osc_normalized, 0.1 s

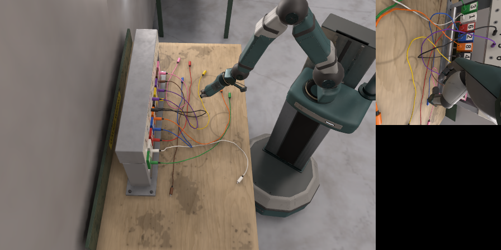R 232 -443 128, -35 -51 -78, 92 -34 -19, 13, tips 17 27 106, 17 67 108, 6 44 74. Base. Camera 1077 61 1340, -43 -32 -84, -59 80 0

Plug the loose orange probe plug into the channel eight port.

[-0.111, -0.001, -0.068, -0.013, -0.040, -0.093, 0.73, 0.000, 0.000, 0.000, 0.000, 0.000, 0.000, 0.000, 0.000, 0.000, 0.000, 0.000, 0.000]
